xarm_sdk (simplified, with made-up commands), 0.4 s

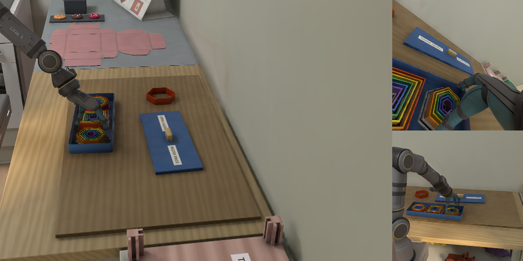R 464 -166 927, 2 0 -100, 84 -54 1, 81, tips 12 -10 103, 17 85 106, 3 89 105. Base. Camera 526 -1476 1661, 16 85 -50, 99 -17 3
arm.set_servo_cartesian([464.1, -166.2, 927.1, 179.1, -0.8, 57.5])
arm.set_gripper_position(850)
arm.move_thumb(12.1, -9.9, 103.0)
arm.move_index(17.2, 85.0, 105.6)
arm.move_middle(3.2, 88.7, 105.1)
base.move(0.0, 0.0, 0.0)

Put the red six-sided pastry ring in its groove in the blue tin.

arm.set_servo_cartesian([469.6, -159.5, 928.8, 179.2, -0.8, 57.5])
arm.move_thumb(12.8, -14.5, 101.5)
arm.move_index(18.1, 93.4, 102.0)
arm.move_middle(3.2, 93.7, 103.6)
base.move(0.0, -0.1, 0.0)
